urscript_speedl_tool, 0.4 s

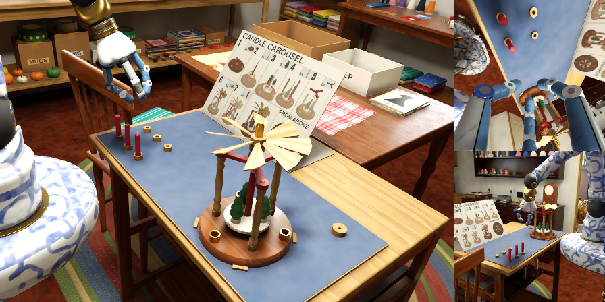R -176 400 878, 45 89 -7, 89 -45 -2, 30, tips 0 -23 146, 20 12 147, -20 12 147. Base. Camera 606, 4 52 85, 100 -9 0

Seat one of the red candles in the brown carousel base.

speedl(in_tool([0.062, -0.202, 0.084, -0.18, 0.00, 0.21]), a=5)
rq_move(200)
set_thumb([0.000, 0.000, 0.000])
set_index([0.000, 0.000, 0.000])
set_middle([0.000, 0.000, 0.000])
set_base([0.000, 0.000, 0.000])
